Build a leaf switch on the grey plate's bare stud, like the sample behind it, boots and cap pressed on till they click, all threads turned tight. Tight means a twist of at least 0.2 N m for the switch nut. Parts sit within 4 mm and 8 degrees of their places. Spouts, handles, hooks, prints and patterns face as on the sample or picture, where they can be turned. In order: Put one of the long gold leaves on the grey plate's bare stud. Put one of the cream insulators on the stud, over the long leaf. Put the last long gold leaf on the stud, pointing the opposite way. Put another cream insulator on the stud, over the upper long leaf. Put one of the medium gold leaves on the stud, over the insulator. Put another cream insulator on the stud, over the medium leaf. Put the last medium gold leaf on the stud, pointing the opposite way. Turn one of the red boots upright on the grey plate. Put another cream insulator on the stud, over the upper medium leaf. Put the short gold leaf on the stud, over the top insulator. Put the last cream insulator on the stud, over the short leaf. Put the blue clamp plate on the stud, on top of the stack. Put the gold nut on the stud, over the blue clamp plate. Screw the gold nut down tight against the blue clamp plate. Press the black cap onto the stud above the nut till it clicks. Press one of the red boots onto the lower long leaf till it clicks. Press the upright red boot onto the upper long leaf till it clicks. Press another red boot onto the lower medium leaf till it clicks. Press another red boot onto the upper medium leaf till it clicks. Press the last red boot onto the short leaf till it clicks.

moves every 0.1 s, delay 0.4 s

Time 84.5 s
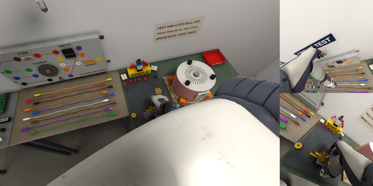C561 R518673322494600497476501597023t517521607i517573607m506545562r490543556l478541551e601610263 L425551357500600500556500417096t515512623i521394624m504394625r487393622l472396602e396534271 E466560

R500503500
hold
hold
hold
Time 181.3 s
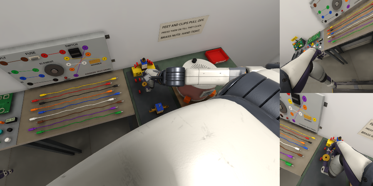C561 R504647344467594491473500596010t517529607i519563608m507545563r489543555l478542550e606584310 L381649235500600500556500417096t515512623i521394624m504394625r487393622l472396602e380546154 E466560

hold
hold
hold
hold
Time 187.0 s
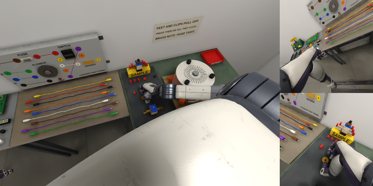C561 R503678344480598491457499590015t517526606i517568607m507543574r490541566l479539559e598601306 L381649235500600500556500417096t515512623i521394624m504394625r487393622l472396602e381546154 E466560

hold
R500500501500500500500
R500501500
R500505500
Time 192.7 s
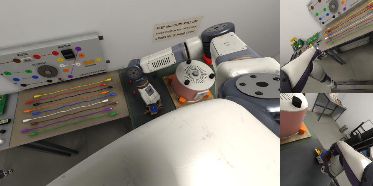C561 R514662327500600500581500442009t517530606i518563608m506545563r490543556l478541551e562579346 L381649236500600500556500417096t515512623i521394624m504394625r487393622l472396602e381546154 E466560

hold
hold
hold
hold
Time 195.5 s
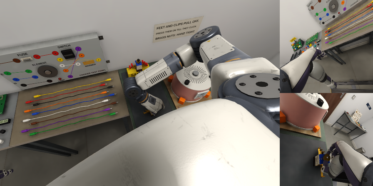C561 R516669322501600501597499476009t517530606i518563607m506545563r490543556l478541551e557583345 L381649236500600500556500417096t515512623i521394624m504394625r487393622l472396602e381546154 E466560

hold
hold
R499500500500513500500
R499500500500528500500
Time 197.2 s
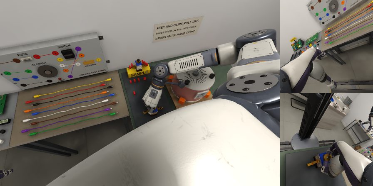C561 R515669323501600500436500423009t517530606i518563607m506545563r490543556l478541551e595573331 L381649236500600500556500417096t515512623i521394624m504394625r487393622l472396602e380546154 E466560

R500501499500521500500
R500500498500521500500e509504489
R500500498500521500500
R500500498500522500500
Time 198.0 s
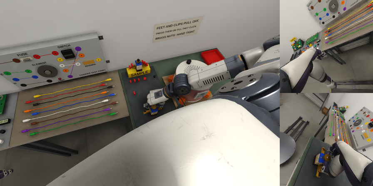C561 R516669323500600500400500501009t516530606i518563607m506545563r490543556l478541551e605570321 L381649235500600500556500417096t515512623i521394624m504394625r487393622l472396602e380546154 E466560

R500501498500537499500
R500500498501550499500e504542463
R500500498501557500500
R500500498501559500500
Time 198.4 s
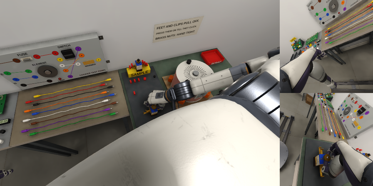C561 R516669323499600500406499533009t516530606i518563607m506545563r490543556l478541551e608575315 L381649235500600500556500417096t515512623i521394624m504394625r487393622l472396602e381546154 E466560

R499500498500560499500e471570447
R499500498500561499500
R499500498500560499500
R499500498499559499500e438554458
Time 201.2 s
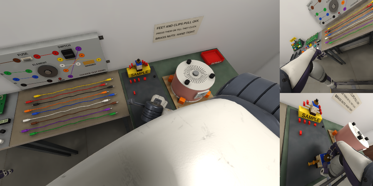C561 R516669322500600500522500598017t516524606i517570608m506543574r490539565l479539558e595615276 L381649236500600500556500417096t515512623i521394624m504394625r487393622l472396602e381546154 E466560

R499499500499446501500
R499499501499454501500
R500499502499464501500
R500500501499469501500
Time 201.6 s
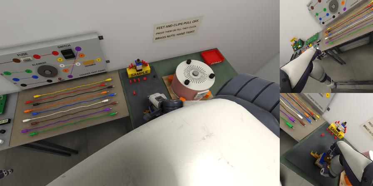C561 R516670322500600500444500583017t516524606i517570608m506544574r490540566l479539560e609590300 L381649236500600500556500417096t515512623i521394624m504394625r487393622l472396602e381546154 E466560

R500500501500471501500
R500500501500475501500
R500500501500477500500
R500500501500478500500
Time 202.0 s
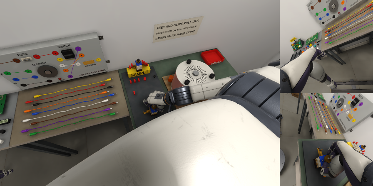C561 R516669322500600498406501533017t516524606i517570608m506544574r490540566l479539560e608575315 L381649235500600500556500417096t515512623i521394624m504394625r487393622l472396602e381546154 E466560

R499500500500477500500
R499500499500475500500
R499499499500471500500
R499499499499467501500
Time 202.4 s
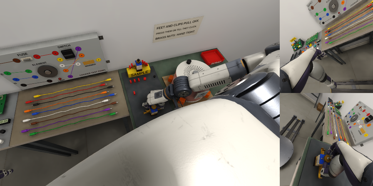C561 R516669323500600499400500497017t516524606i517570608m506544574r490540566l479539560e604570323 L381649236500600500556500417096t515512623i521394624m504394625r487393622l472396602e381546154 E466560

R498500499499463501500
R498500499500455501500
R499500499500448500500
R500500499500445500500e465519519
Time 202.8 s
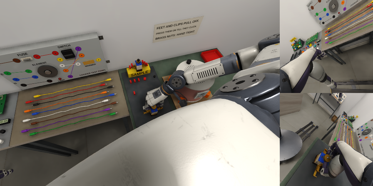C561 R516669323501600499409500459017t516524606i517570608m506544574r490540566l479539560e599572327 L381649236500600500556500417096t515512623i521394624m504394625r487393622l472396602e381546154 E466560

R500500499500445500500t501500500
R500500499501445500500
R500500499501445500500
R501500499500445500500e463509513
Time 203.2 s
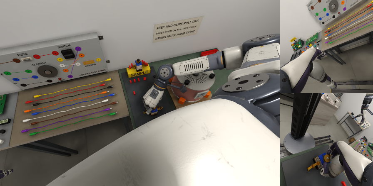C561 R515669322500600498456499410018t516524606i517570608m506544574r490540566l479539560e588581333 L381649236500600500556500417096t515512623i521394624m504394625r487393622l472396602e380546154 E466560

R501501499500445500500e463503514
R501501500501446500500
R501500500501449500500
R500500500501457500500
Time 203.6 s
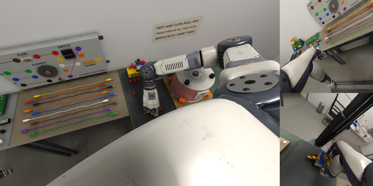C561 R515669321500600499535499406018t517524606i517570608m506544574r490540566l479539560e573586339 L381649236500600500556500417096t515512623i521394624m504394625r487393622l472396602e381546154 E466560

R500501500500470500500e486498505
R500500500500484500500
hold
hold
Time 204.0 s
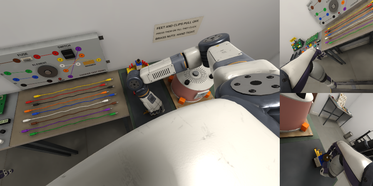C561 R516669321500600499593499463018t517524606i517570608m506544574r490540566l479539560e561587342 L381649236500600500556500417096t515512623i521394624m504394625r487393622l472396602e381546154 E466560

R500501499t500502500i500498500
Rt500510500i501491500
Rt500505499i501496499m500500499r500500499l500500499
Rt500504500i500500499m500500501r501500500l501500500
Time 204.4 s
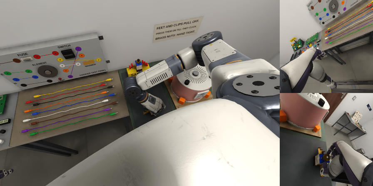C561 R516669321500600499597499477018t517524606i517570608m506544574r490540566l479539560e559586343 L381649236500600500556500417096t515512623i521394624m504394625r487393622l472396602e381546154 E466560

Rt500500499i501496498m499500500
Rt501505497i502490496m500500497r500500498l500501498
Rt501511495i502485494r499500497l500500497
R500500501500509501500t501512495i502485494m500500497
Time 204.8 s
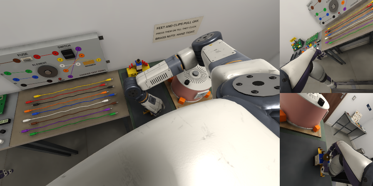C561 R516669321500600499597499477011t517529606i518566607m506544574r490540566l479539559e559586343 L381649236500600500556500417096t515512623i521394624m504394625r487393622l472396602e380546154 E466560

R499499501500521501500t502513494i503485493m500500497r500500497l501501498
R498499501500536500500m500500497r500500497l501501498
R499500502500547500500t502513494m500500497l501501498
R499500502500553500500m500500497r500500497l500500498
R500500502500555500500
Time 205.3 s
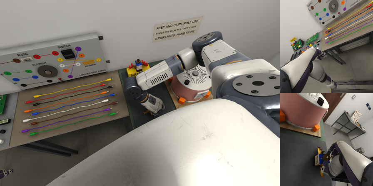C561 R516669321500600499595500468008t517530606i518563607m506544571r490540563l479539557e561586343 L381649236500600500556500417096t515512623i521394624m504394625r487393622l472396602e380546154 E466560

R501500502500555500500m500500497r500501497l500500498e536489489
R502500502500555500500
R502500502500555501500
R502500501500556501500m500501498r500501499l500501499
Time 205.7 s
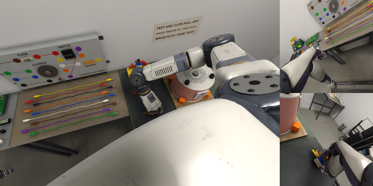C561 R515669322499600500543500410008t517530606i519563607m506544566r490540559l479540554e573586339 L381649236500600500556500417096t515512623i521394624m504394625r487393622l472396602e381546154 E466560

R503500500500555500500
R503500500500554500500
R503500499500548501500r499501499l500501499
R503499499500539501500e518482490
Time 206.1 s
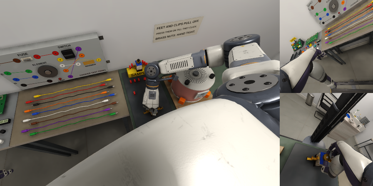C561 R515669322499600500474500404008t517530606i519563607m506544564r490541557l479540552e589580333 L381649236500600500556500417096t515512623i521394624m504394625r487393622l472396602e381546154 E466560

R503500499500532500500
R503500498500530500500
R503500497500527501500
R502500497500523501500e510500489
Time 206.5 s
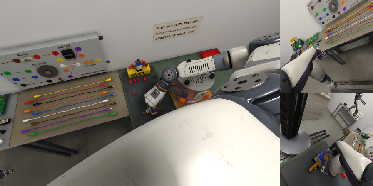C561 R516669323500600501415500447009t517530606i519563607m506545563r490542556l478542551e600572327 L381649236500600500556500417096t515512623i521394624m504394625r487393622l472396602e381546154 E466560

R502500497500522500500
R502500496500522500500t503513493i501485493r500501500
R501500496500522500500e511511481
R501500496500526500500
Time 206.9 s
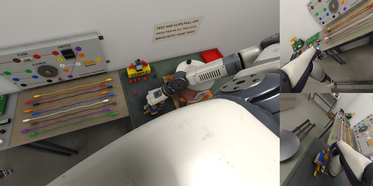C561 R516669323500600501401500486009t517531606i519563607m506545563r490542556l478542551e604570323 L381649235500600500556500417096t515512623i521394624m504394625r487393622l472396602e381546154 E466560

R501500496500531500500
R500500496500534500500
R500500496500541500500
R500500496501550500500
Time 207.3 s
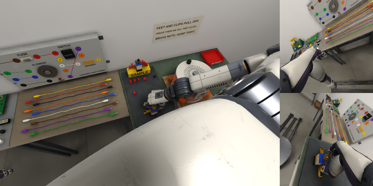C561 R516670323500600500402500519009t517531606i518563608m506545563r490543556l478542551e608574316 L381649235500600500556500417096t515512623i521394624m504394625r487393622l472396602e381546154 E466560

R499499496501554500500
R499499496501555500500e477564440
R498499496500555500500e463564442
R498499497500555500500e450561445
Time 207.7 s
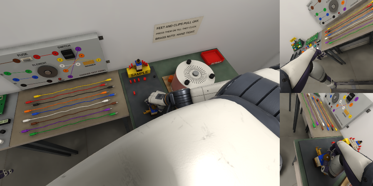C561 R517670323500600500427500568009t517531606i518563608m506545563r490543556l478542551e610589300 L381649235500600500556500417096t515512623i521394624m504394625r487393622l472396602e380546154 E466560

R497499497500556499500
R497499497500555499500e432546461
R496499498500547500500e436533468
R496499499500537500500e443523470
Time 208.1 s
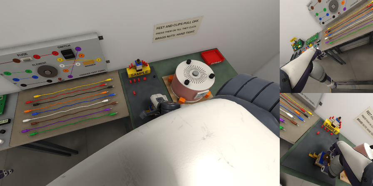C561 R517669322499600500499500600009t517531606i518563608m506545563r490543556l478542551e596614276 L381649235500600500556500417096t515512623i521394624m504394625r487393622l472396602e380546154 E466560

R497499498500522500500e462513480
R497499499500509499500
hold
hold
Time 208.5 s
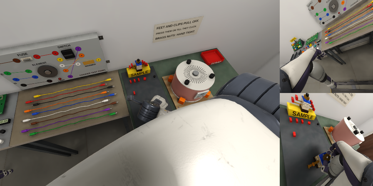C561 R517670321499600500566500575009t517531606i518564608m506545563r490543556l478542551e571629261 L381649236500600500556500417096t515512623i521394624m504394625r487393622l472396602e380546154 E466560

R500500500
hold
hold
hold
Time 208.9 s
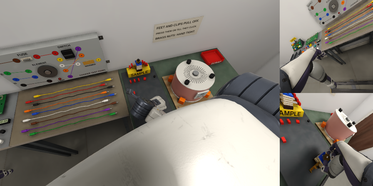C561 R517669321500600500576500565009t518531606i518564608m506545563r490543556l478542551e567630259 L381649235500600500556500417096t515512623i521394624m504394625r487393622l472396602e380546154 E466560

R500500500
hold
hold
hold
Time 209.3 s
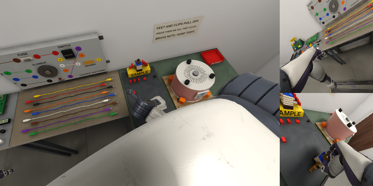C561 R517670321500600501576500565009t518531606i518563608m506545563r490543556l478542551e567630259 L381649236500600500556500417096t515512623i521394624m504394625r487393622l472396602e381546154 E466560

Rt501511495i502488494
Rt501504498i501495498
Rt500499500i500501500
Rt500497500i500503500
Rt499495500i499504500
Rt499494501i499505500m500499505r500500503l500500502
Rt499496500m500499506r500500504l501498505
Rt499499500i500501500m500500507r500499503l501497505
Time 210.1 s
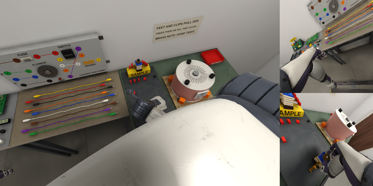C561 R517669321500600501576500566012t518528606i517566608m506545563r490543556l478542551e568630259 L381649236500600500556500417096t515512623i521394624m504394625r487393622l472396602e381546154 E466560

R500500500500499500500m500500506r500498506l501498505
R499500500500489500500m500500505l500500503
R498499500500476500500r500500502l500500502
R499499501500462500500m500500502r500500502l500500502e549480519
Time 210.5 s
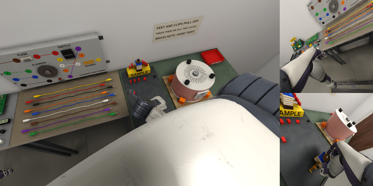C561 R517670321500600500576500565019t517524606i517570608m506544569r490543560l479540555e567630259 L381649236500600500556500417096t515512623i521394624m504394625r487393622l472396602e381546154 E466560

R501500501499451500500
R501500501499446500500
R500500501500445501500r500499501e562448549
R499500501500445501500
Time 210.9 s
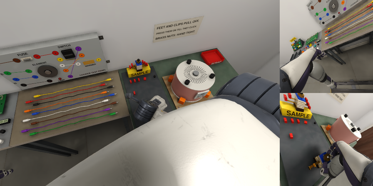C561 R517669322500600501550499586018t517524606i517570608m506544574r490541564l478539559e579626263 L381649236500600500556500417096t515512623i521394624m504394625r487393622l472396602e381546154 E466560

R499499501499445501500
R499500501499445501500
R499500501499445501500
R499499501499453501500
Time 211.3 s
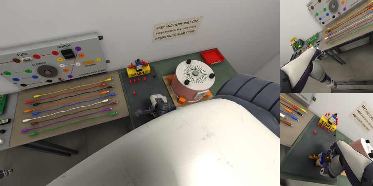C561 R516669322500600500473500596017t517524606i517570608m506544574r490540566l478539560e604605283 L381649236500600500556500417096t515512623i521394624m504394625r487393622l472396602e380546154 E466560

R500499502500463501500
R500499501500468501500
R500499501500470500500
R500499502500473500500
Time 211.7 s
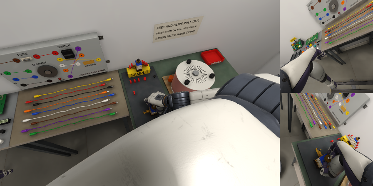C561 R516669322500600499413501549017t517524606i517570608m506544574r490540566l478539560e610582307 L381649235500600500556500417096t515512623i521394624m504394625r487393622l472396602e381546154 E466560

R499500502500475500500
R500500501500477500500
R500500500499476500500e489496514
R499500499499472500500
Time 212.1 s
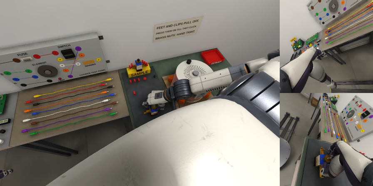C561 R516669323500600500400500507017t517524606i517570608m506544574r490540566l478539560e606573319 L381649236500600500556500417096t515512623i521394624m504394625r487393622l472396602e381546154 E466560

R498500499500469501500
R498499499500467501500
R498499499500461500500
R499500499500453500500
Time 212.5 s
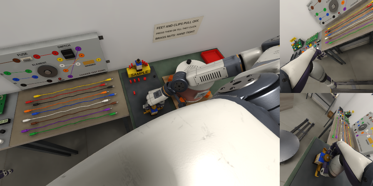C561 R516669323501600500405501470017t517524606i517570608m506544574r490540566l478539560e602571325 L381649236500600500556500417096t515512623i521394624m504394625r487393622l472396602e381546154 E466560

R499500499499447500500
R499500499500445500500e463519519
R499500499500444500500
R500500499501444499500
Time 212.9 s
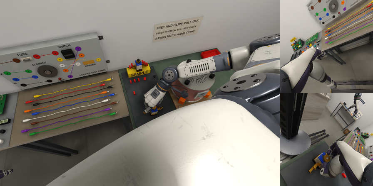C561 R515669322500600500436500423017t517524606i517570608m506544574r490540566l478539560e595577329 L381649236500600500556500417096t515512623i521394624m504394625r487393622l472396602e380546154 E466560

R501501499501445499500
R501501499501445500500e463508514
R501500499500446500500e464502514
R501500500501446499500
